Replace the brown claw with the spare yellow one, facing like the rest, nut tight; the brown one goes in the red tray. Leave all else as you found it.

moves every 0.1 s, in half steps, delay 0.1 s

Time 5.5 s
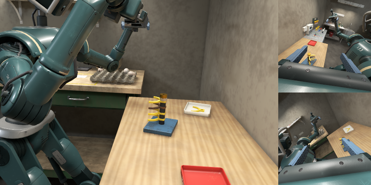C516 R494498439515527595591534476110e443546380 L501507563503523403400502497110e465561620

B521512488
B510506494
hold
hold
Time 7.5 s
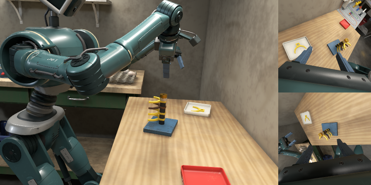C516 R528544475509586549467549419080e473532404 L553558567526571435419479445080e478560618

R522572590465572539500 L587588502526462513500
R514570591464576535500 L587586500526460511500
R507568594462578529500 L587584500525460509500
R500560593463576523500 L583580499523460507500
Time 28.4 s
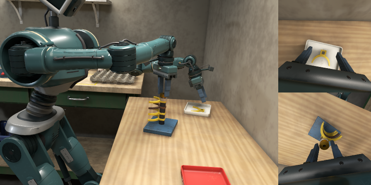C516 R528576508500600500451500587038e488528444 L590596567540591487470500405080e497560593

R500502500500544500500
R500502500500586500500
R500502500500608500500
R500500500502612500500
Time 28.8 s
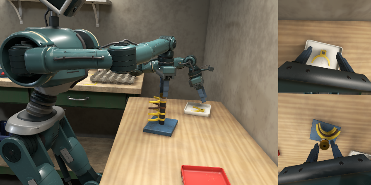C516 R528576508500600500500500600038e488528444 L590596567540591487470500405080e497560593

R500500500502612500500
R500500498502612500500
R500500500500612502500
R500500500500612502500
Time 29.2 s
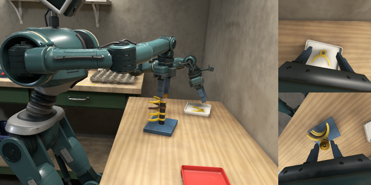C516 R528576508500600500572500570038e488528444 L590596567540591487470500405080e497560593

R500502500500612500500e500506500
R500502500500612500500
R500502500502614500500
R500500500502612500500
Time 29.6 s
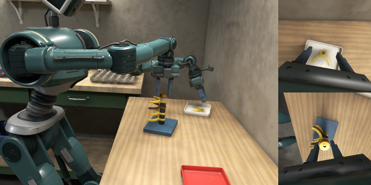C516 R528576508500600500600500496038e488529444 L590596567540591487470500405080e497560593

R500500500500612500500
R500500500500612500500
R500500500500610500500
R500500500502612500500
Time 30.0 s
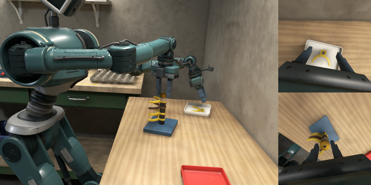C516 R528576508500600500567500426038e488529444 L590596567540591487470500405080e497560593

R500500500502612500500
R500500500500612500500
R500500500500614502500
R500502500500614502500
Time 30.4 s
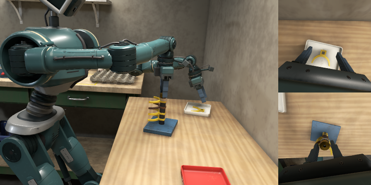C516 R528576508500600500492500400038e488528444 L590596567540591487470500405080e497560593

R500502500500612500500
R500500500500612500500
R500500500502612500500
R500500500502612500500e499510496
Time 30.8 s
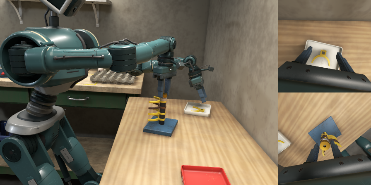C516 R528576508500600500423500436038e488528444 L590596567540591487470500405080e497560593

R500500500500612500500
R500502500500604502500
R500500500500568500500
R500500500500526500500
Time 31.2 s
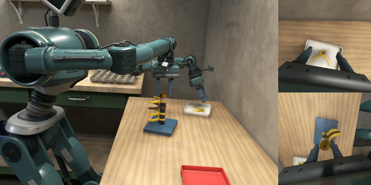C516 R528577508500600500400500499038e488529444 L590596567540591487470500405080e497560593

hold
hold
R500500500500500500462
hold
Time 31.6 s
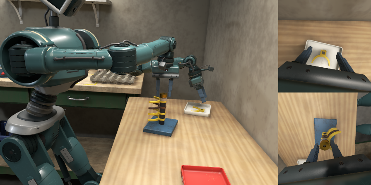C516 R528576508500600500400500501036e488529444 L590596567540591487470500405080e497560593

hold
hold
R500500500500492500500
R500500500500456500500
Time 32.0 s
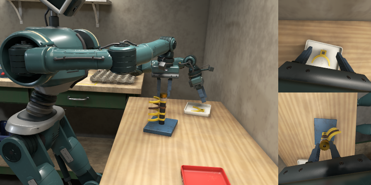C516 R528576508500600500400500500030e488529444 L590596567540591487470500405080e497560593

R500500500500414500500
R500500500500392500500
R500500500500388500500
R500500500500388500500
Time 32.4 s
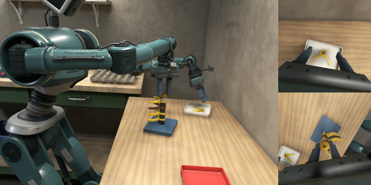C516 R528576508500600500423500436030e488529444 L590596567540591487470500405080e497560593

R500500500500388498500
R500500500500388498500
R500500500498388498500
R500500500498386498500
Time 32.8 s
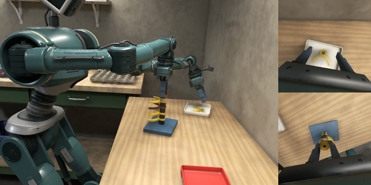C516 R528576508500600500493500400030e488529444 L590596567540591487470500405080e497560593

R500500500500388498500
R500500500500388500500
R500500502498388500500
R500500502498388498500
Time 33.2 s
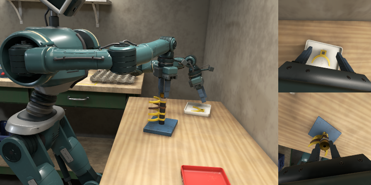C516 R528576508500600500567500425030e488529444 L590596567540591487470500405080e497560593

R500500502500388498500
R500500502500388498500
R500500502500388498500
R500500502500386498500
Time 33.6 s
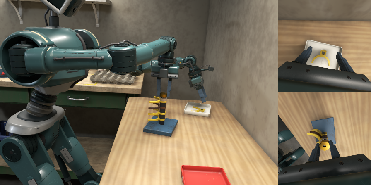C516 R528576507499600500600501496030e488529444 L590596567540591487470500405080e497560593

R500500502500386498500
R500500502500388498500
R500500502500388498500
R500500502500388498500
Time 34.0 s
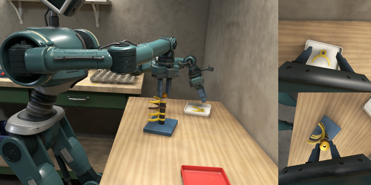C516 R528576507499600500572501570030e488529444 L590596567540591487470500405080e497560593

R500500502500388498500
R500498502500388498500
R500496502500388498500
R498494500500388498500
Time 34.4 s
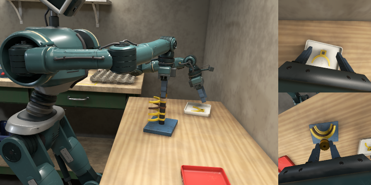C516 R528576508499600500499500600030e488529445 L590596567540591487470500405080e497560593

R498494500500394498500
R498494500500430498500
hold
R500494500500496500500
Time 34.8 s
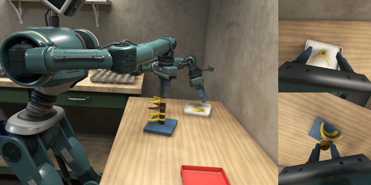C516 R528576508500600500451500587030e488529444 L590596567540591487470500405080e497560593

hold
hold
R498494500500500500510
R498494500500500500508
hold
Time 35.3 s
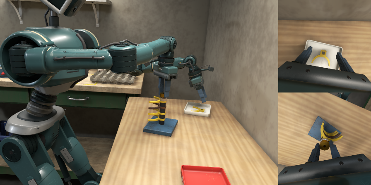C516 R528575508500600500451500587040e488528444 L590596567540591487470500405080e497560593

hold
R502502500500508500500
R500500500500546500500
R500500500500586500500
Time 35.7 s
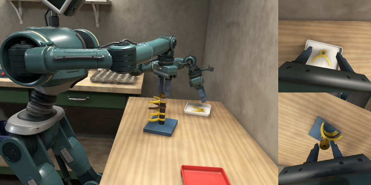C516 R528575508500600500455500589038e488528444 L590596567540591487470500405080e497560593

R500502500502608500500
R500502500502612500500
R500502500500612500500
R500500500500612500500
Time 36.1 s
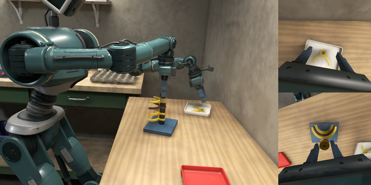C516 R528576508500600500529500596038e488528444 L590596567540591487470500405080e497560593

R500500500500612500500
R500500500502612500500
R500500500502612500500
R500500500502612502500e500510498
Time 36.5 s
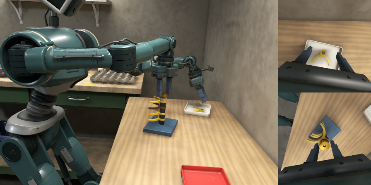C516 R528576508500600500589500546038e488528444 L590596567540591487470500405080e497560593

R500500500502612502500
R500502500500614500500
R500500500500612500500
R500500500500612500500
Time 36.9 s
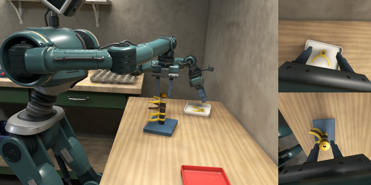C516 R528576508500600500594500467038e488529444 L590596567540591487470500405080e497560593

R500500500500612500500
R500500500500612500500
R500500500502612500500
R500502500502614500500
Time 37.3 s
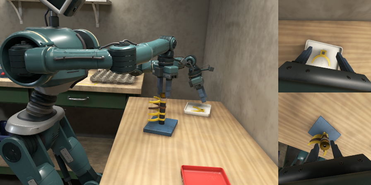C516 R528576508500600500542500409038e488529444 L590596567540591487470500405080e497560593

R500502500500612500500
R500502500500612502500
R500500500500612500500
R500500500502614500500
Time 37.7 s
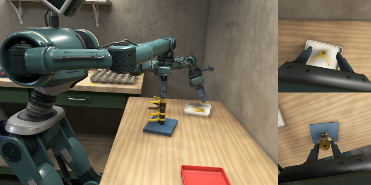C516 R528576508500600500463500407038e488528444 L590596567540591487470500405080e497560593

R500500500502612500500
R500500500500612502500
R500502500500612502500
R500500500500604500500
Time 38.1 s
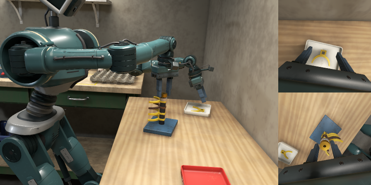C516 R528576508500600500407500463038e488528444 L590596567540591487470500405080e497560593

R500500500500566500500
R500500500500526500500
R498500500500504500500
hold
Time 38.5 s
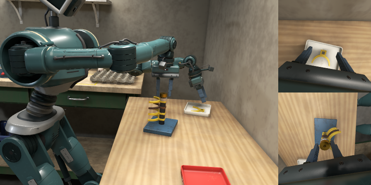C516 R528576508500600500400500501038e488528444 L590596567540591487470500405080e497560593

R500500500
R500500500500500500462
hold
R500500500
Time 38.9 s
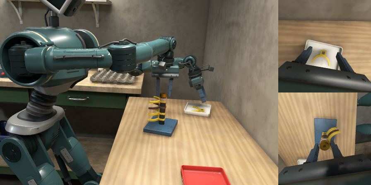C516 R528576508500600500400500502032e488528444 L590596567540591487470500405080e497560593

hold
R500500500500492500500
R500500500500454500500
R500500500500414500500
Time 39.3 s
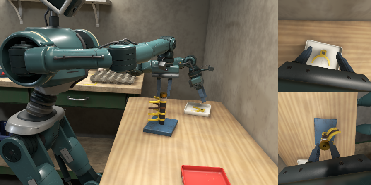C516 R528576508500600500400500496030e488528444 L590596567540591487470500405080e497560593

R500500500500394500500
R500500500500388500500
R500500500498388500500
R500500500498388498500
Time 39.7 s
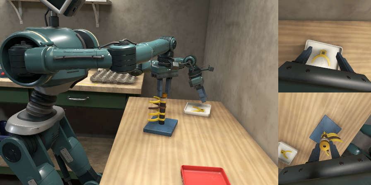C516 R528576508500600500430500429030e488528444 L590596567540591487470500405080e497560593

R500500500500388498500
R500500500500386500500
R500500500498388500500
R500500500500388498500
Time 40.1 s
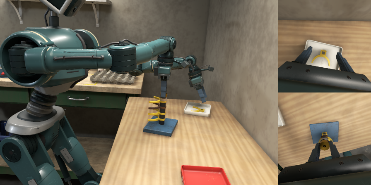C516 R528576508500600500503500400030e488528444 L590596567540591487470500405080e497560593

R500500502500386498500
R500500502498388498500
R500500502498388498500
R500500502498388498500
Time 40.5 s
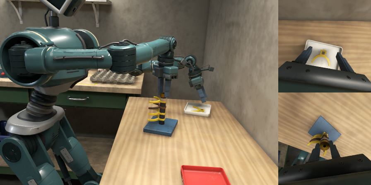C516 R528576507500600500573500432030e488528444 L590596567540591487470500405080e497560593

R500500502500386498500
R500500502500386498500
R500500502500388498500
R500500502500388498500
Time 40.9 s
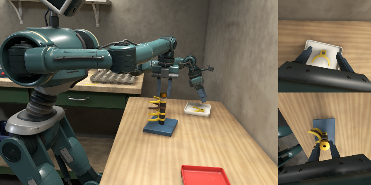C516 R528576507499600500600501507030e488528444 L590596567540591487470500405080e497560593

R500500502500388498500
R500500502500388498500
R500500502500388498500
R498500502500388498500
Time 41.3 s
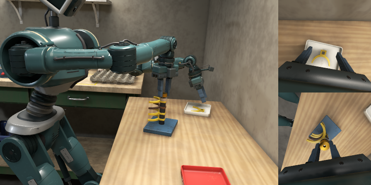C516 R528576507499600500564501577030e488529444 L590596567540591487470500405080e497560593

R498498502500388498500
R500496500500388498500
R500496500500388500500
R500494500500396500500
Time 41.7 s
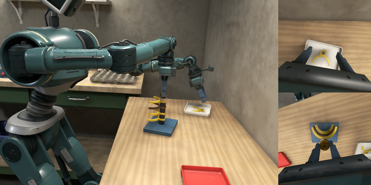C516 R528576508500600500489500599030e488528444 L590596567540591487470500405080e497560593

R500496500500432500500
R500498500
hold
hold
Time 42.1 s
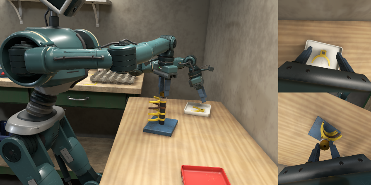C516 R528575508500600500451500587030e488528444 L590596567540591487470500405080e497560593

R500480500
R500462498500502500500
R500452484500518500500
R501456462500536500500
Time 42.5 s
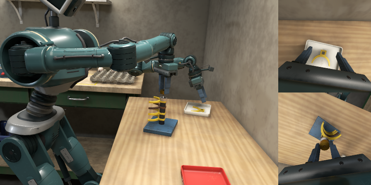C516 R528570507500600500453500588031e487525444 L590596567540591487470500405080e497560593

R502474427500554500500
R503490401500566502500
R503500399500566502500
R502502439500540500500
